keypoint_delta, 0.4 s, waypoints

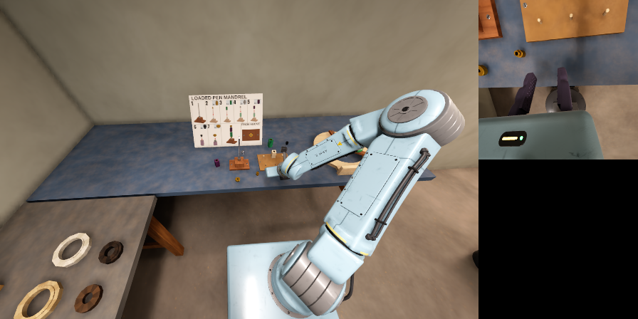R 186 619 480, -10 85 52, 98 1 19, 36. Camera 1508, 0 74 67, 100 0 0

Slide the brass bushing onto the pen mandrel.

R446493518486505476482506492
